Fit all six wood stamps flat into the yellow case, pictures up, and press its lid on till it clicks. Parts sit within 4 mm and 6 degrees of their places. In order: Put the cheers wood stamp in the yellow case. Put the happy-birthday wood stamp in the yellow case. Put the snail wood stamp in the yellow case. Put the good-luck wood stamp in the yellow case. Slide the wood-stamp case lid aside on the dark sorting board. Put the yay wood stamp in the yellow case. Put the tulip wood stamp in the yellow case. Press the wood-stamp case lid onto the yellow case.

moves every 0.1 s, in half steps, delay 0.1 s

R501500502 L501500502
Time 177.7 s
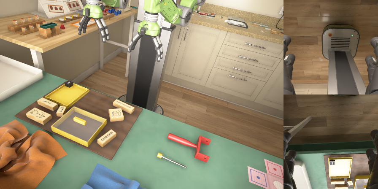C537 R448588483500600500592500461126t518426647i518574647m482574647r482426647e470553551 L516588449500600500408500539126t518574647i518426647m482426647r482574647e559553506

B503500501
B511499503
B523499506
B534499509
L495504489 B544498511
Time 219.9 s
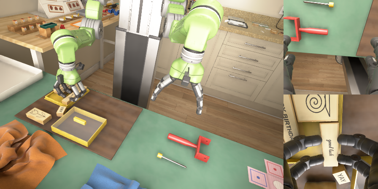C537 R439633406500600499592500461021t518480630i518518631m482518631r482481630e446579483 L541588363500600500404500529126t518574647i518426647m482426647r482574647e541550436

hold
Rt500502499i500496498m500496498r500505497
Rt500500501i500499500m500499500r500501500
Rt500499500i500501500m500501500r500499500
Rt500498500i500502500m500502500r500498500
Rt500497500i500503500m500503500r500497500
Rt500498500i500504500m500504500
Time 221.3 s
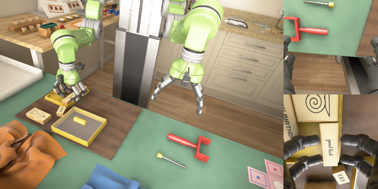C537 R439632406500600499592500461029t518477630i518522631m482522631r482477631e446579483 L541588363500600500404500529126t518574647i518426647m482426647r482574647e541550436

R508452486500480500500t500504500i500497499m500496499r500504499
R518458468500456500500i500498500m500498500r500502500
R530472445501430502500t500499500i500499500m500499500r500501500
R538484431503412501500t500502499i500496498m500496498r500504498
R540492426502406499500t500499500i500499500m500499500r500501500
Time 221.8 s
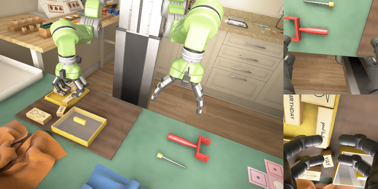C537 R444623397499600500600501498022t518481630i518519630m482519630r482481630e447574471 L541588363500600500404500529126t518574647i518426647m482426647r482574647e541550436

R541498427499406498500t500502499i500497499m500497499r500504499
R541498427499406498500t500501501i500501501m500501501r500500501
R541498427497406499500t500502500i500498500m500498500r500502500
R541498427497406499500t500500501i500501501m500501501r500499501
R536500439497420499500
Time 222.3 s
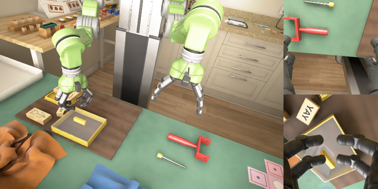C537 R455622378500600501567500574018t518483630i518516630m482516630r482484630e450568452 L541588363500600500404500529126t518574647i518426647m482426647r482574647e541550436

R526500457497442499500
R512502477497466499500r500499500
hold
hold
R499498503
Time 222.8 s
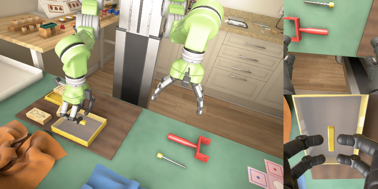C537 R459623369500600500536500593019t518482631i518517630m482517631r482483630e451565446 L541588363500600500404500529126t518574647i518426647m482426647r482574647e541550437

R501498502500500500500
hold
hold
R499514503t500501500i500499500m500499500r500501500
R498528504
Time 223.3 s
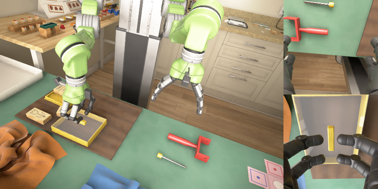C537 R460623369500600500536500593019t518482631i518517630m482517631r482483630e451566446 L541588363500600500404500529126t518574647i518426647m482426647r482574647e541550436

R498538504
R499538503
R499530503
R501518502
R499508503
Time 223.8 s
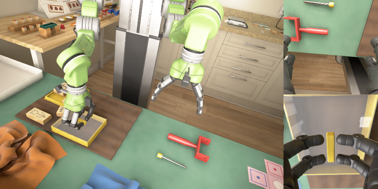C537 R459632369500600500536500593017t518483631i518516630m482516630r482484630e451568446 L541588363500600500404500529126t518574647i518426647m482426647r482574647e541550436

hold
hold
Rt500502500i500498500m500498500r500502500
Rt500505500i500495500m500495500r500505500
hold
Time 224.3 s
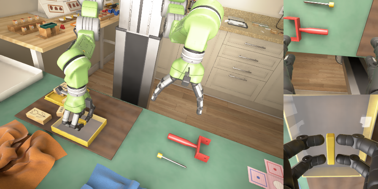C537 R459632369500600500536500593013t518485630i518515630m482514630r482485630e451568446 L541588363500600500404500529126t518574647i518426647m482426647r482574647e541550436

Rt500504500i500495500m500495500r500505500
Rt500499500i500499500m500499500r500501500
Rt500501499i500497498m500497498r500503498
Rt500503497i500494496m500494496r500506496
Rt500505497i500492496m500492496r500508496
hold
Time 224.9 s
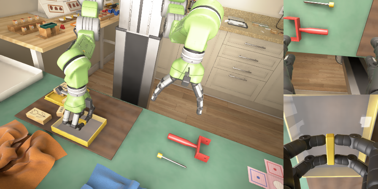C537 R459632369500600500536500593008t518488630i518512630m482511630r482488630e451568446 L541588363500600500404500529126t518574647i518426647m482426647r482574647e541550436

R498496501t500503498i500493497m500493497
R500494500
R508494498
R518496494i500494497
R521498492
R519498493
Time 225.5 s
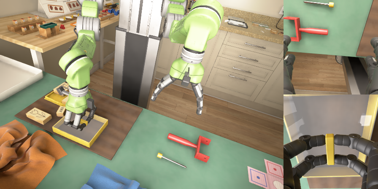C537 R462632368500600500536500593008t518487630i518511630m482511630r482488630e452567445 L541588363500600500404500529126t518574647i518426647m482426647r482574647e541550436

R512500497
R505502501
hold
hold
hold
hold
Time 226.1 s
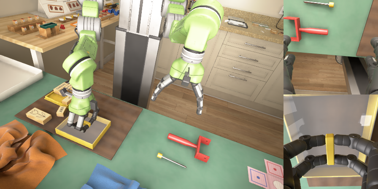C537 R464632367500600500536500593008t518487630i518511630m482511630r482488630e453567444 L541588363500600500404500529126t518574647i518426647m482426647r482574647e541550437

hold
R498498504
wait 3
Rt500502499i500497498m500497498r500504498
Rt500499500i500499500m500499500r500501500
Ri500501500m500501500r500499500
Rt500498500i500502500m500502500r500498500
Rt500498500i500502500m500502500r500498500
Rt500497500i500503500m500503500r500497500
hold
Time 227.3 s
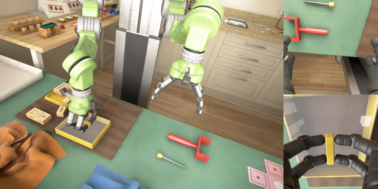C537 R464632368500600500536500593014t518484630i518514630m482514630r482485630e453567444 L541588363500600500404500529126t518574647i518426647m482426647r482574647e541550436

hold
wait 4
R498490501
R498476501
R494462506500508500500t500496500i500506500m500506500r500495500
R485454514500520500500t500495500i500507500r500494500
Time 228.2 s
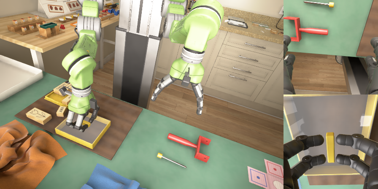C537 R464629368500600500536500593017t518483630i518516630m482516630r482483630e453566445 L541588363500600500404500529126t518574647i518426647m482426647r482574647e541550436

R467458522500540500500
R446474534500564500500m500503500
R431488545502582499500
R426496548502590499500
R426500548503590501500
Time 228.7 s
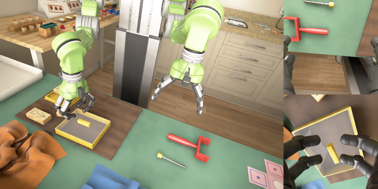C537 R452622375500600499577500564029t518478630i518522630m482522630r482478630e448569453 L541588363500600500404500529126t518574647i518426647m482426647r482574647e541550436

R428500547501588502500
R437502539501576502500
R454510529501556502500
R475510517502532499500
R491506508
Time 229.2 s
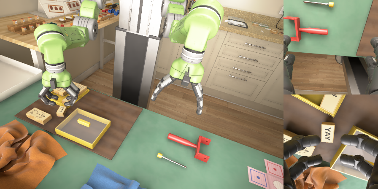C537 R437623385500600500600500504029t518478630i518522630m482523630r482478630e444573461 L541588363500600500404500529126t518574647i518426647m482426647r482574647e541550436

hold
hold
hold
R499516503
R500534504
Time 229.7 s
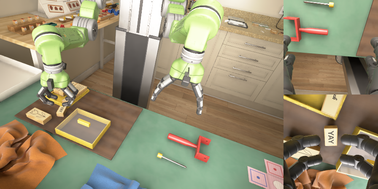C537 R436624385500600500600500502029t518478630i518522630m482523630r482478630e444573461 L541588363500600500404500529126t518574647i518426647m482426647r482574647e541550436

R499542503
R501538502498500501500
R501530502
R501520502t500504500i500498500m500498500r500502500
R499508503t500506500i500495500m500495500r500505500
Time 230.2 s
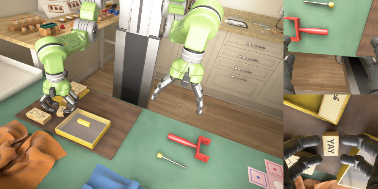C537 R436633385500600500600500502028t518478630i518522630m482522630r482478630e444576462 L541588363500600500404500529126t518574647i518426647m482426647r482574647e541550436

R499502503
Ri500495500m500495500r500505500
Rt500498500i500500501m500498500r500504500
Rt500500499i500497499m500497499r500503499
Rt500501498i500495497m500495497r500505497
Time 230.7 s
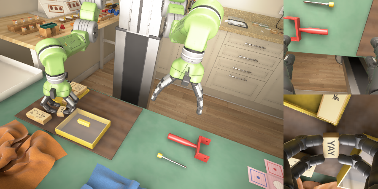C537 R436634385500600500600500502022t518481630i518519631m482519631r482482631e444576462 L541588363500600500404500529126t518574647i518426647m482426647r482574647e541550436

Rt500502499
hold
Ri500494497m500494497r500507497
R499496503t500503499i500493497m500493497
R498478501t500504498r500508496
R499456510500504500500i500493497m500492497r500509496
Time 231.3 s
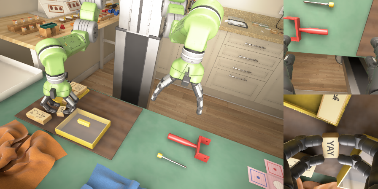C537 R436632385500600500600500502021t518481630i518519630m482519630r482481630e444576462 L541588363500600500404500529126t518574647i518426647m482426647r482574647e541550436

R497446558500524500500
R492452609500544500500
R490480638502554499500
R490504633502554499500
R495512586503536501500
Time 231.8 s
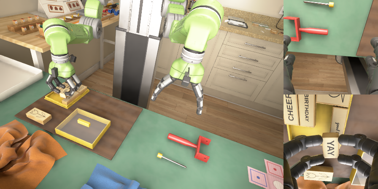C537 R435624410500600499595499467021t518481630i518519630m482519630r482482630e446577485 L541588364500600500404500529126t518574647i518426647m482426647r482574647e541550436

hold
R499502503
hold
hold
R500502504
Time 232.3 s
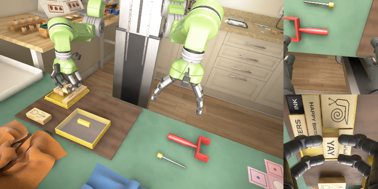C537 R434625413500600500592500462021t518481630i518519630m482519630r482482630e447578488 L541588363500600500404500529126t518574647i518426647m482426647r482574647e541550436

R500506504
R499512503
R500516500
R500520500
R501522502
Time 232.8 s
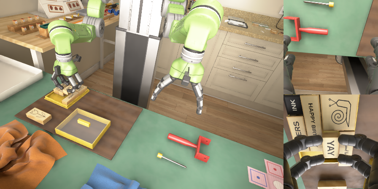C537 R434629414500600500592500461021t518481630i518519630m482519630r482482630e447579488 L541588363500600500404500529126t518574647i518426647m482426647r482574647e541550436

R499518503
R499512503
R500506504
R503502505498500501500
hold
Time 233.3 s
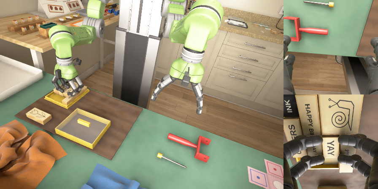C537 R434632414499600500592500462021t518481630i518519630m482519630r482482630e447579490 L541588363500600500404500529126t518574647i518426647m482426647r482574647e541550436

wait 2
Rt500502499i500496499m500496498r500504498
Rt500501500i500499500m500499500r500501500
Rt500499500i500501500m500501500r500499500
Rt500498500i500502500m500502500r500498500
Rt500497500i500503500m500503500r500497500
Rt500497500m500503500r500497500
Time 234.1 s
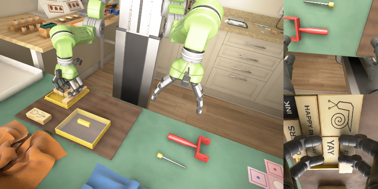C537 R434632414499600500592501461025t518479630i518520630m482520631r482480631e447579490 L541588363500600500404500529126t518574647i518426647m482426647r482574647e541550436

hold
Ri500501500
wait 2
R499492503
R499478503
R497464495500492500500t500495500i500505500m500506500r500494500
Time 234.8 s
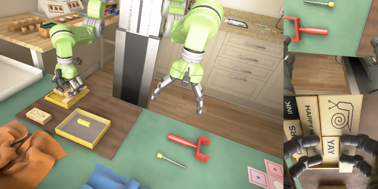C537 R434630414499600500592500461028t518477630i518522630m482522631r482478631e447579490 L541588363500600500404500529126t518574647i518426647m482426647r482574647e541550436

R493452483500480500500t500493501i500507500m500507500r500493500
R484458465500458500500
R476474442500432500500i500504500
R468490426502414499500t500499500
R467496420502408499500m500501500r500499500e480474419 Le500502500
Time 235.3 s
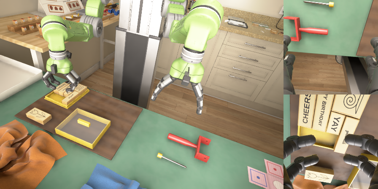C537 R430622403500600500600500506043t518470631i518529630m482529631r482471631e445575477 L541588363500600500404500529126t518574647i518426647m482426647r482574647e541550436

R468498421500406500500
R467498424498406501500
R467498424497406499500
R466496422497408499500
R472500433498420501500
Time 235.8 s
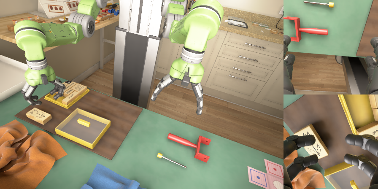C537 R421622382501600501562499578043t518470631i518529630m482529631r482471631e439568456 L541588363500600500404500529126t518574647i518426647m482426647r482574647e541550436

R480508454498442501500
R489508474498466501500
R496504493
hold
R500500504
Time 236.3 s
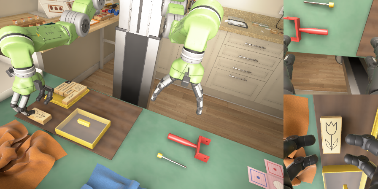C537 R418624375500600501537499593043t518470631i518529630m482529631r482471631e437565450 L541588363500600500404500529126t518574647i518426647m482426647r482574647e541550437

hold
R500510500e500516500
R501526502497500499500e499522503
R502538503
R499538503
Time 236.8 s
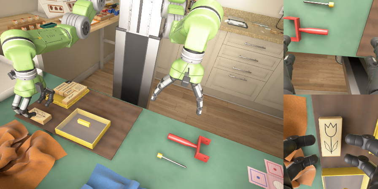C537 R418628375500600500537500593043t518470631i518529630m482529631r482471631e437568450 L541588363500600500404500529126t518574647i518426647m482426647r482574647e541550436

R499534503
R499524503
R501514502
R501506502
hold
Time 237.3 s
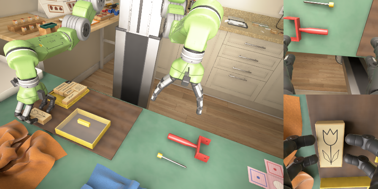C537 R418634375500600500538500593043t518470631i518529630m482529631r482471631e437570450 L541588363500600500404500529126t518574647i518426647m482426647r482574647e541550436

hold
Rt500506500i500495500m500495500r500505500
hold
Ri500495500m500495500r500505500
Rt500498500i500499500m500499500r500502500
Rt500500499i500496499m500496499r500503499
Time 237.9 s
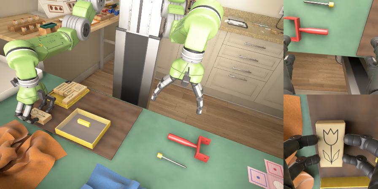C537 R418634375500600500537500593037t518473631i518526631m482526631r482474631e437570450 L541588363500600500404500529126t518574647i518426647m482426647r482574647e541550436

Rt500502498i500494497m500494497r500505497
R499488503i500494498r500505498
R499468503m500495498
R501450509r500505498
R505444525t500503499i500495498m500494498r500507498
R511456554i500494498r500508497
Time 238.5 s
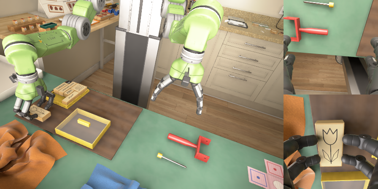C537 R418627376500600499537501593035t518474630i518525630m482525630r482475630e438569453 L541588363500600500404500529126t518574647i518426647m482426647r482574647e541550436

R516476586t500504498i500493497m500493497
R519494607503502501500
R520502613
R517508597
R512516572
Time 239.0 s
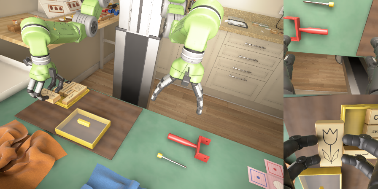C537 R423623400499600499538501592035t518474630i518525630m482525630r482475630e443573476 L541588363500600500404500529126t518574647i518426647m482426647r482574647e541550436

R507516540
R503510517
hold
hold
hold
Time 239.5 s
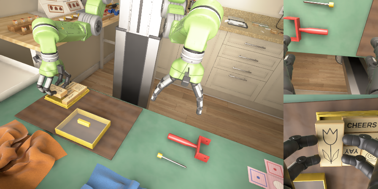C537 R424625407500600500538500592035t518474630i518525630m482525630r482475630e445573480 L541588363500600500404500529126t518574647i518426647m482426647r482574647e541550436

R502502503499502498500
R502506503
R501510502
R498514501
R499520503
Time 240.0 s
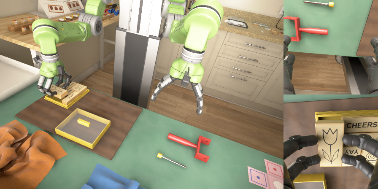C537 R424627407500600500539500592035t518474630i518525630m482525630r482475630e445574480 L541588363500600500404500529126t518574647i518426647m482426647r482574647e541550436

R501522502
R501518502
R500512500
R499508503
hold
